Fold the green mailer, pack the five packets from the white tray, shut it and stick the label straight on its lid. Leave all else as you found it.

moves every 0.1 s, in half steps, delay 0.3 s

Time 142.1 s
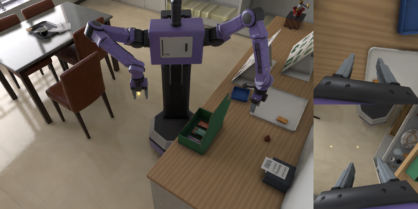C545 R462749515501600500600499496059e402664566 L636775509498600500565501576058e616651554

L638520467
L607516476
L568508486
L535504493
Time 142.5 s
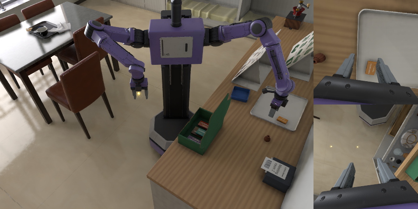C545 R462749515501600500600499496059e402664566 L662779502499600500566500575058e629666553

L512500497500500498500
hold
hold
hold
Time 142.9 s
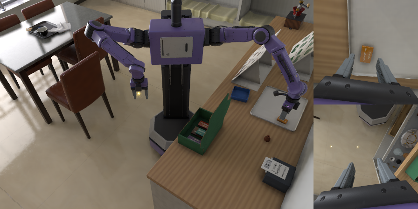C545 R463749515500600500600500496059e402664566 L675781499499600500567501574058e634675552

L500526500500500500492
L498550502
L498568504500498500500
L498566502
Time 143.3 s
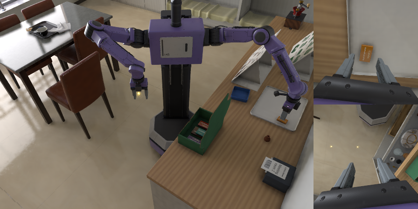C545 R462749515500600500600499496059e402664566 L675781499500600500567500574058e634675552

L500548500
L500526500498500500460
L500510500498500500460
L500504502498500500490
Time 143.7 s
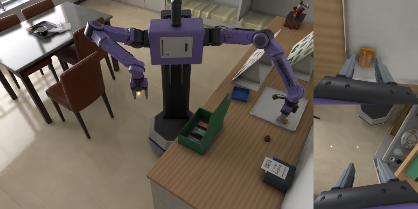C545 R462749515500600500600500496059e402664566 L675789499499600500567500575050e634681550

L500504502500500500490
L500500502500500500490
L498478502
L490450503
